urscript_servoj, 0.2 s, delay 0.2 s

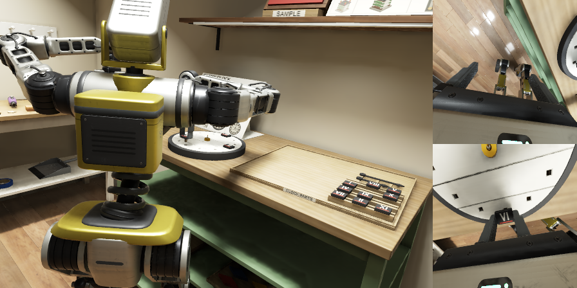R joints 87 35 -81 111 -89 98 118, 395 -106 73, 0 0 -100, -68 -74 0, 35. L joints 114 47 -91 117 -68 97 -109, 360 162 171, 0 0 -100, 0 -100 0, 110. Torso joints 347. Base. Camera -744 -204 388, 96 -2 -29, 1 -100 8
servoj([1.5222, 0.6118, -1.4076, 1.9338, -1.5596, 1.7110, 2.0633]) # right
rq_move(174) # right
servoj([1.9862, 0.8194, -1.5945, 2.0386, -1.1902, 1.6897, -1.9008]) # left
rq_move(0) # left
set_torso([0.347])
set_base([0.000, 0.000, 0.0000])

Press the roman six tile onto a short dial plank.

servoj([1.4810, 0.6206, -1.4344, 1.9429, -1.6079, 1.6751, 2.0677]) # right
rq_move(255) # right
set_base([0.000, 0.000, 0.0003])
